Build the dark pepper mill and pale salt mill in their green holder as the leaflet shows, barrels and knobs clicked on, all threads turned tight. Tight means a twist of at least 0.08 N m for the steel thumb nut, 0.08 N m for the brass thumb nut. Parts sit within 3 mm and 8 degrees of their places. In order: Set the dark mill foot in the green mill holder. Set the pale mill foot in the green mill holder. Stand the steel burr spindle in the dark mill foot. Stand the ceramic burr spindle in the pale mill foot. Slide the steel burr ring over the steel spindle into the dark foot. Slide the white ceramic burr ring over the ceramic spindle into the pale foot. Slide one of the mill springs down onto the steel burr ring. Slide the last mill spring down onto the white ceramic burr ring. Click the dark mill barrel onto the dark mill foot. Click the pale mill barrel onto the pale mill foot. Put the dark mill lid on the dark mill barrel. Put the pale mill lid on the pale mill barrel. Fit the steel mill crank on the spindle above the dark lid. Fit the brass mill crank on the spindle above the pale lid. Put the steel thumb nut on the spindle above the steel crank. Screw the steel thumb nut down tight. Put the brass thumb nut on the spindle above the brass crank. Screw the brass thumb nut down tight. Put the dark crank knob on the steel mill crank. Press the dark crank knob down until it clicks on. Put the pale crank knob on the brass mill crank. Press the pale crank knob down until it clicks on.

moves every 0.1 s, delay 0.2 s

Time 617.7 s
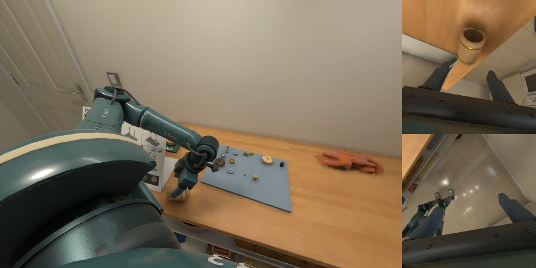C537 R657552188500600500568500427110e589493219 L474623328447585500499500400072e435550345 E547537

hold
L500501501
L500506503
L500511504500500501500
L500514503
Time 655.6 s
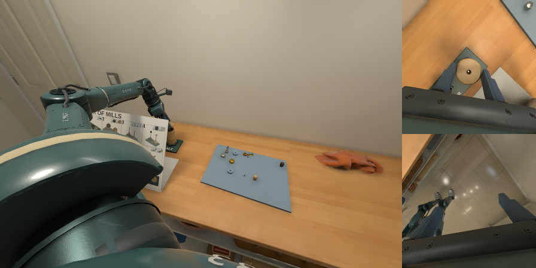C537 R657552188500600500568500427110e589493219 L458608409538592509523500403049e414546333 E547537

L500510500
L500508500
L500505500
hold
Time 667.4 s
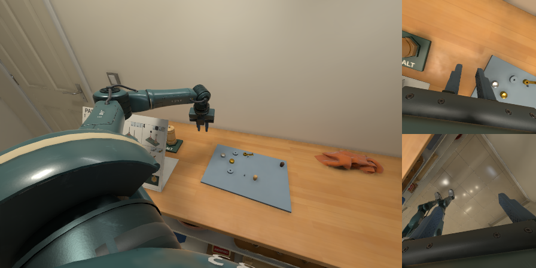C537 R657552188500600500568500427110e588492219 L507612399505596527599499486027e440551346 E547537

L554511487502498499500
L553511487502498500500
L554510488503497500500
L554510488
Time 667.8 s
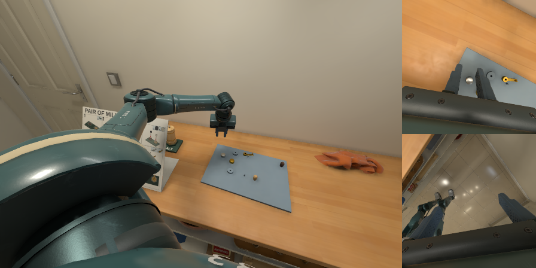C537 R657552188500600500568500427110e588492219 L530616394504595530599499489027e458555349 E547537

L552512488502498499500e549505495
L545520489502498499500
L535527492
L519528495501499500500
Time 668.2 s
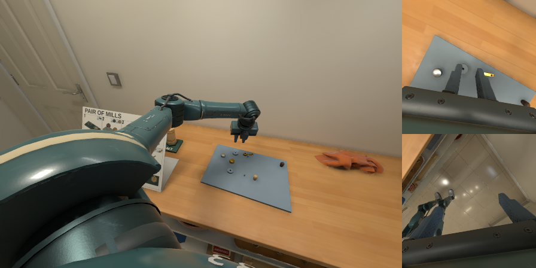C537 R657552188500600500568500427110e588492219 L549621389504594533600499492027e474557348 E547537

L507522498
L501511500
L500504500
hold
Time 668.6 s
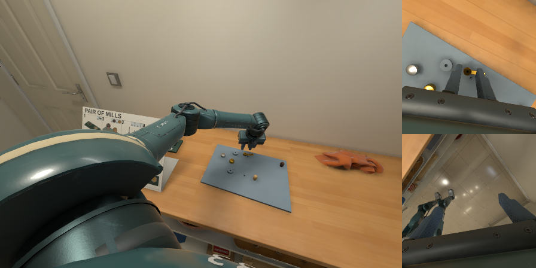C537 R657552188500600500568500427110e588492219 L557631387503594534600499494027e486562345 E547537

hold
L500506500
L500512499
L500515499500501501500
L500514499
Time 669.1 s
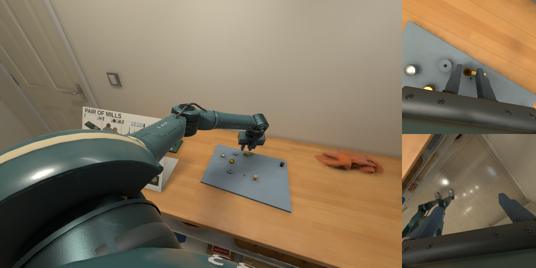C537 R657552188500600500568500427110e588492219 L557632388503594534600499494027e486563344 E547537

L499510500
L500505500
hold
hold
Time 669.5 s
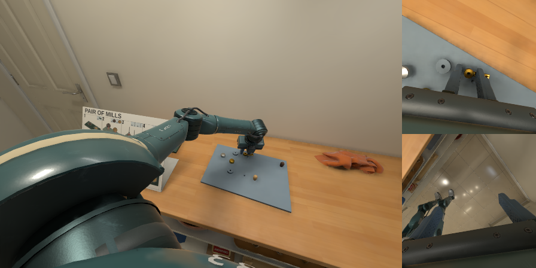C537 R657552188500600500568500427110e588492219 L557638387503594534600500493027e487566343 E547537

L500501500500500500483
hold
hold
hold
hold
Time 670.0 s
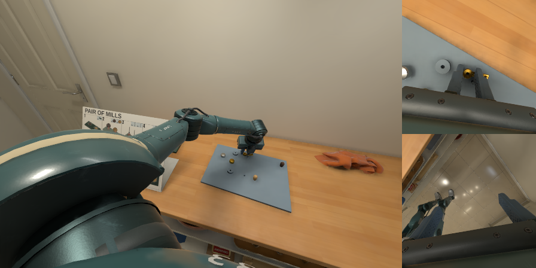C537 R657552188500600500568500427110e588492219 L557638387503594534600499493018e487566343 E547537

L500501500500500500492
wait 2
L498494500500499500500
L495486501500498500500
L483477505500493500500
L469473507500488500500
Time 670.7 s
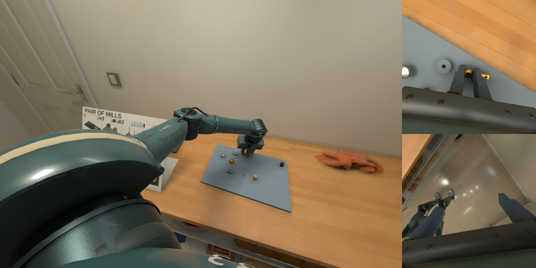C537 R657552188500600500568500427110e588492219 L556637387503594534600499494017e487565343 E547537

L460470509500484500500
L457470510500482500500
L456470510499482501500
L455470510499482501500
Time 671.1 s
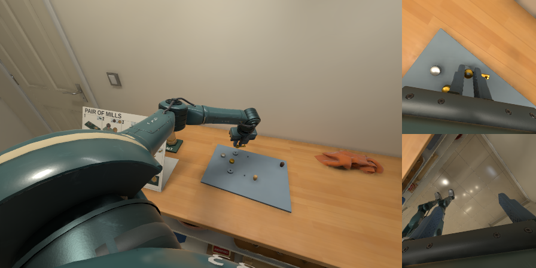C537 R657552188500600500568500427110e589492219 L543625390497594534599499512017e477560347 E547537

L455469511500482500500
L455470510500482500500
L455470510500482501500
L456470510500482501500
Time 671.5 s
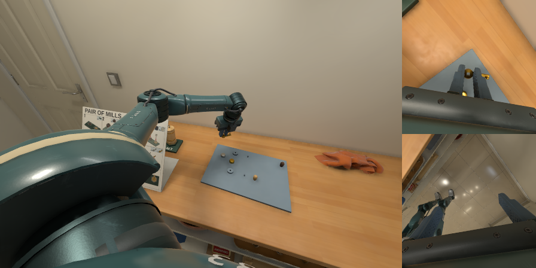C537 R657552188500600500568500427110e588492219 L524612395488594532593499537017e462554350 E547537

L456470510500482501500
L455470509500482500500
L455469509500482500500
L456470509500482501500
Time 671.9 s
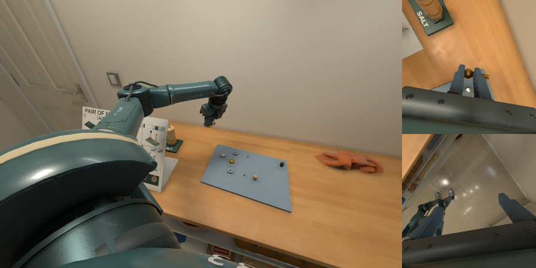C537 R657552188500600500568500427110e588492219 L505599399479594527580500561017e451549349 E547537

L456470510500482501500
L456470510500482501500
L455471509500482500500
L455474509500482500500e488490496
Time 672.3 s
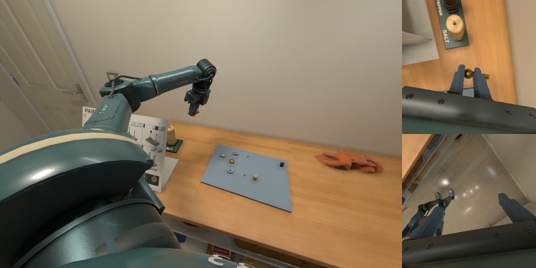C537 R657552188500600500568500427110e588492219 L484585403472594520558500581017e440545347 E547537

L455486509500482501500e487494495
L458501509500483501500e489500496
L469524507500487501500e490506496
L481542504500492500500e490509496
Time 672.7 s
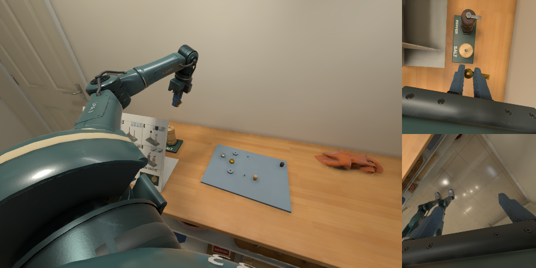C537 R657552188500600500568500427110e588493219 L467578407468594513538500593017e436543345 E547537

L491548501
L497545500
L500535500
L501523500
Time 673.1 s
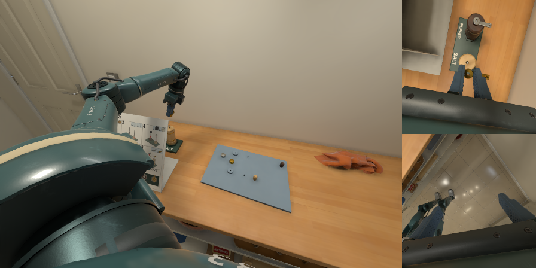C537 R657552188500600500568500427110e588493219 L460595408467594509528501596017e432546344 E547537

L501511500
hold
hold
hold
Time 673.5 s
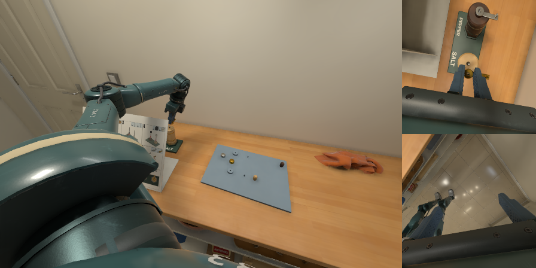C537 R657552188500600500568500427110e588493219 L460604408467594509528501596017e432548344 E547537

L496501500
L492503501
L490504502
L491503502501501500500
L494503501
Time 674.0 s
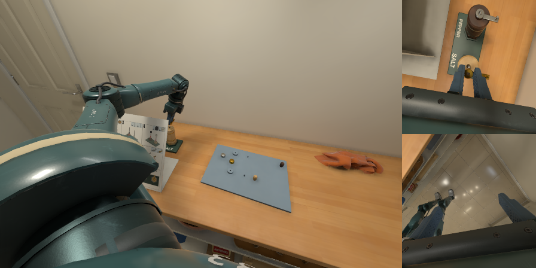C537 R657552188500600500568500427110e588493219 L458605409467594509528501596017e431548343 E547537

L497503500
L499505500
L500507500
L501509500
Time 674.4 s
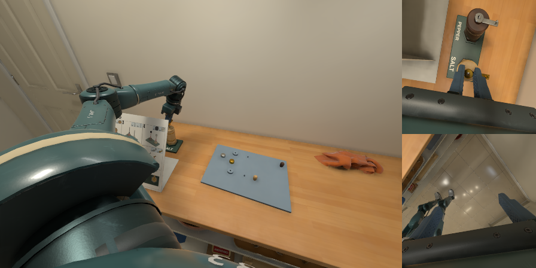C537 R657552188500600500568500427110e589493219 L456606409467594510529500596017e430549343 E547537

L501509500
L500508500
L500507500
L500505500
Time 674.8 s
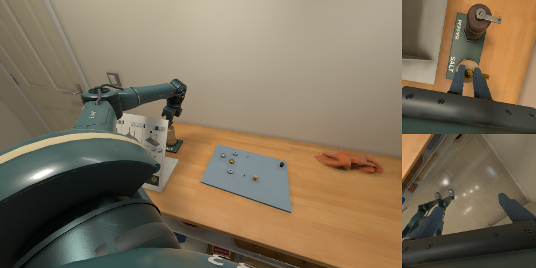C537 R657552188500600500568500427110e588493219 L456610409467594510529500596017e430549343 E547537

hold
hold
L499500501499500499510
hold
L500500500500500500500
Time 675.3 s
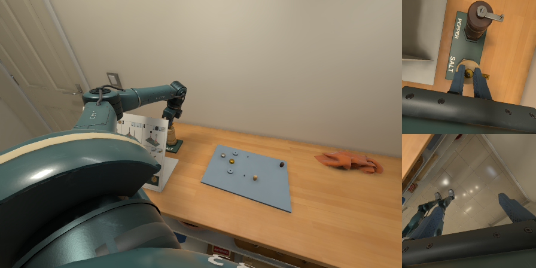C537 R657552188500600500568500427110e588493219 L456611409467594510529500596017e430550343 E547537

hold
L500499500
L500492500
L503483499500500500508
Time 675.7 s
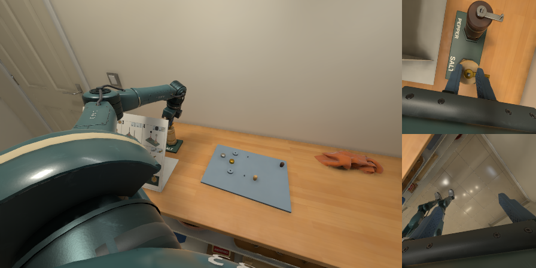C537 R657552188500600500568500427110e588493219 L456611409468594510529500596027e430550343 E547537

L514477495
L527478490
L542487485
L549499482
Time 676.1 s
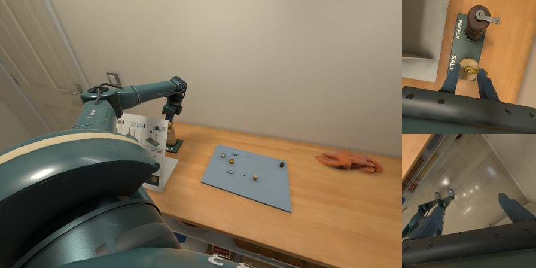C537 R657552188500600500568500427110e589493219 L458605408468594510529500596035e430549343 E547537

L553505481
L553506481e528500509
L554506481500499499500
L553505481
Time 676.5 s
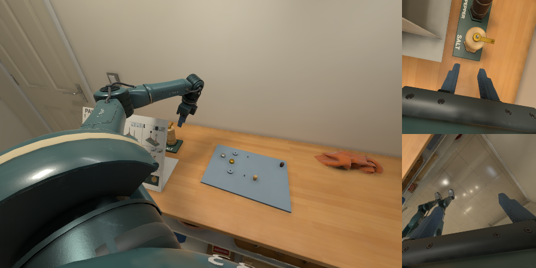C537 R657552188500600500568500427110e588493219 L477603401467594510529500596035e438549346 E547537

L553505480
L552506481
L552509481
L550514481
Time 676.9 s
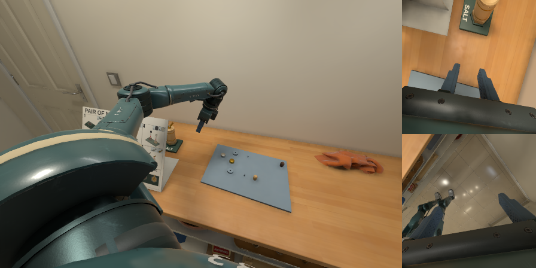C537 R657552188500600500568500427110e588492219 L500605393468594510528500596035e453550349 E547537

L543526484
L534537487
L521545492500500499500
L511546496
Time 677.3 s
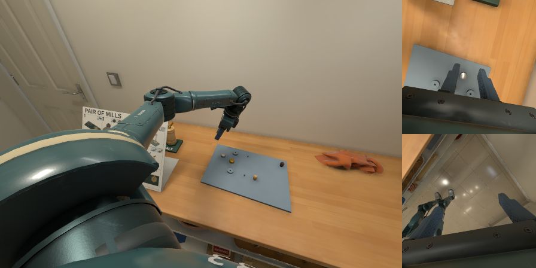C537 R657552188500600500568500427110e588492219 L520611385468594509528500596035e470554349 E547537

L504538499
L501525500
L500512500
hold
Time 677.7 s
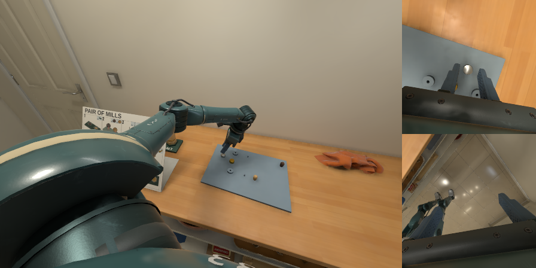C537 R657552188500600500568500427110e588492219 L527629383468594509528500596035e477562347 E547537

hold
hold
L500505501
L500511501
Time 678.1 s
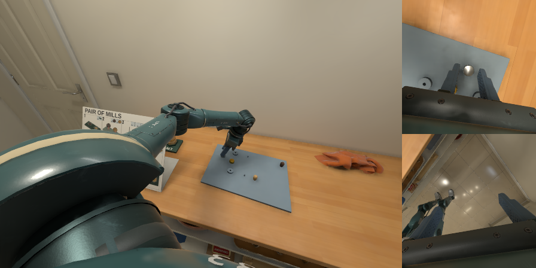C537 R657552188500600500568500427110e588492219 L527632383468594509528500596035e478563347 E547537

L500515500
L501513500
L500509500
L500504500
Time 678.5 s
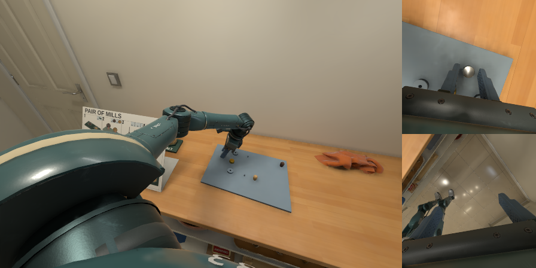C537 R657552188500600500568500427110e588492219 L527637383468594509528500596035e479565346 E547537

hold
hold
L500500500500500500481
hold
hold
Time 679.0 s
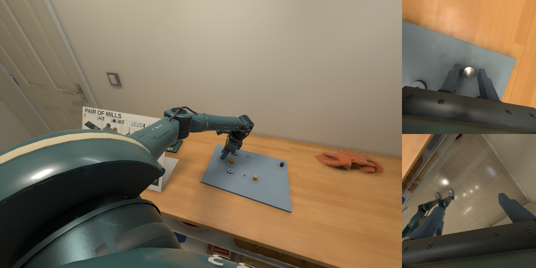C537 R657552188500600500568500427110e588492219 L527639383468594509528500596035e479566345 E547537

hold
hold
L500500500500500500492
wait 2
L500492500
L500482500
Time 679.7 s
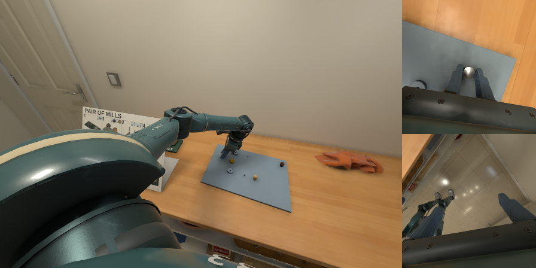C537 R657552188500600500568500427110e588492219 L527639383468594509528500596024e479566345 E547537

L500467500
L498456500
L494448503
L486448505
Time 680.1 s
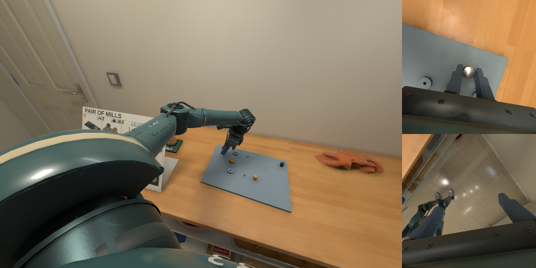C537 R657552188500600500568500427110e588492219 L527629383469594510528500596024e477563347 E547537

L475453509
L466460512
L457471515
L452480517499500501500
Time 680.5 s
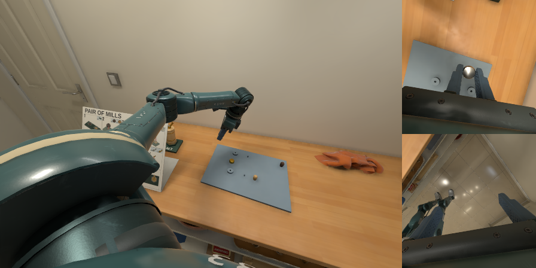C537 R657552188500600500568500427110e588492219 L519608386469594510528500596024e469554349 E547537

L449486518
L448488519
L447489518e463490494
L448489518
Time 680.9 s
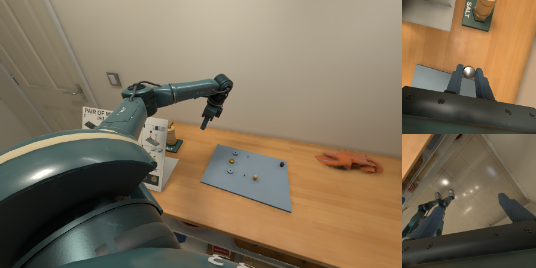C537 R657552188500600500568500427110e588492219 L499600393468594509529501596024e454549349 E547537

L448490518
L448490519
L448489519
L448489518
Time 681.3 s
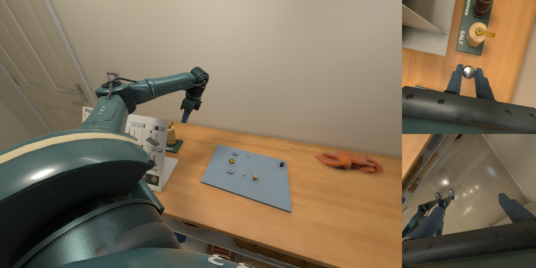C537 R657552188500600500568500427110e588492219 L476595401468594509529501596024e439546346 E547537

L448489518
L448491518
L448496518
L450504517
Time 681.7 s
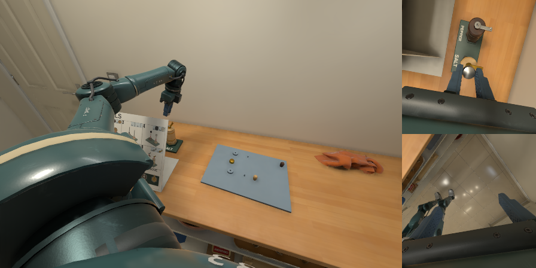C537 R657552188500600500568500427110e588492219 L454591409469595509529501596024e429545343 E547537

L461520513
L473533509
L487532505
L495523502
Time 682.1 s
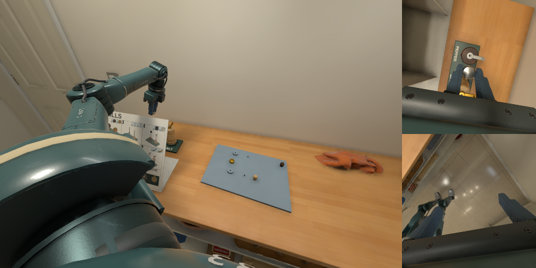C537 R657552188500600500568500427110e589492219 L436596415469595509528501596024e425546341 E547537

L500512500
hold
hold
hold
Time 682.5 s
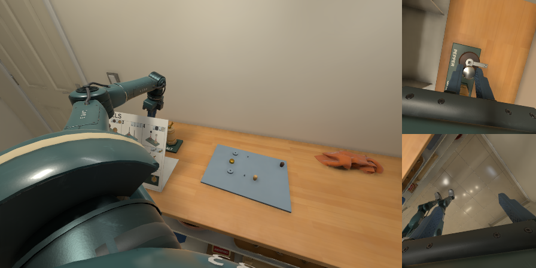C537 R657552188500600500568500427110e588492219 L433604416468594509528500596024e425548340 E547537

L497501501
L493503502
L491504503
L492504502
L495503501
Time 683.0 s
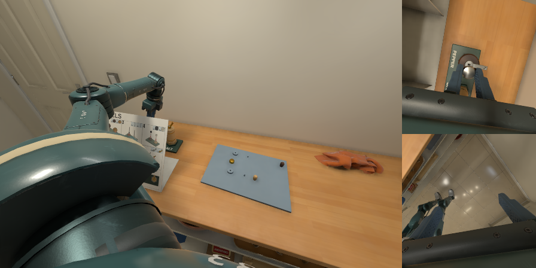C537 R657552188500600500568500427110e588492219 L431605417468594509528500596024e425548340 E547537

L497502501
L498503501
L500505500
L501506500
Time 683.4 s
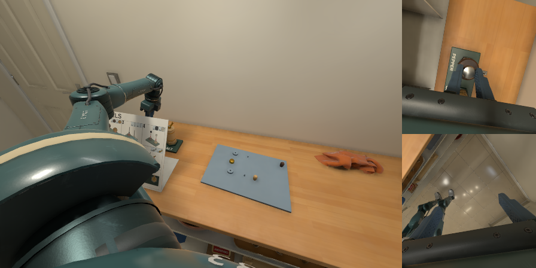C537 R657552188500600500568500427110e588492219 L429606417468594509528500596024e425548340 E547537

L501506500
hold
hold
hold
